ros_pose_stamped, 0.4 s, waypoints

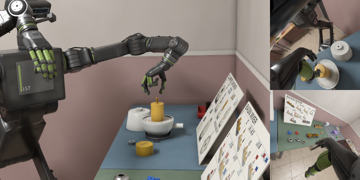R 521 -159 375, 0 0 -100, 100 0 0, 96, tips 15 -12 123, 21 106 124, 4 106 125, -13 107 122, -28 104 102. L 418 404 202, 0 1 -100, 63 78 1, 38, tips 16 -24 124, 23 -77 125, 6 -77 124, -10 -40 64, -22 -39 58. Base. Camera 1690 -722 586, -76 61 -22, 63 78 -4
right_pose: {position: {x: 0.5207, y: -0.1593, z: 0.3746}, orientation: {x: -0.707, y: -0.707, z: 0.001, w: 0.001}}
right_gripper: {position: 0.0960}
right_thumb: {thumb_x: 0.0150, thumb_y: -0.0120, thumb_z: 0.1231}
right_index: {index_x: 0.0211, index_y: 0.1056, index_z: 0.1242}
right_middle: {middle_x: 0.0040, middle_y: 0.1063, middle_z: 0.1253}
right_ring: {ring_x: -0.0125, ring_y: 0.1067, ring_z: 0.1216}
right_little: {little_x: -0.0281, little_y: 0.1044, little_z: 0.1022}
left_pose: {position: {x: 0.4181, y: 0.4037, z: 0.2017}, orientation: {x: -0.335, y: -0.942, z: -0.004, w: 0.001}}
left_gripper: {position: 0.0384}
left_thumb: {thumb_x: 0.0157, thumb_y: -0.0238, thumb_z: 0.1236}
left_index: {index_x: 0.0231, index_y: -0.0772, index_z: 0.1250}
left_middle: {middle_x: 0.0062, middle_y: -0.0771, middle_z: 0.1245}
left_ring: {ring_x: -0.0098, ring_y: -0.0402, ring_z: 0.0644}
left_little: {little_x: -0.0216, little_y: -0.0393, little_z: 0.0581}
base: {forward: 0.0000, left: 0.0000, turn_left: 0.000}

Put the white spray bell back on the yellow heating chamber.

right_pose: {position: {x: 0.5199, y: -0.1578, z: 0.3752}, orientation: {x: -0.707, y: -0.707, z: 0.001, w: 0.001}}
left_pose: {position: {x: 0.3406, y: 0.4205, z: 0.1952}, orientation: {x: 0.089, y: -0.996, z: -0.002, w: 0.003}}
left_gripper: {position: 0.0434}
left_thumb: {thumb_x: 0.0147, thumb_y: -0.0176, thumb_z: 0.1245}
left_index: {index_x: 0.0237, index_y: -0.0760, index_z: 0.1256}
left_middle: {middle_x: 0.0062, middle_y: -0.0761, middle_z: 0.1255}
left_ring: {ring_x: -0.0104, ring_y: -0.0402, ring_z: 0.0657}
left_little: {little_x: -0.0210, little_y: -0.0392, little_z: 0.0594}
base: {forward: -0.0001, left: 0.0000, turn_left: 0.000}
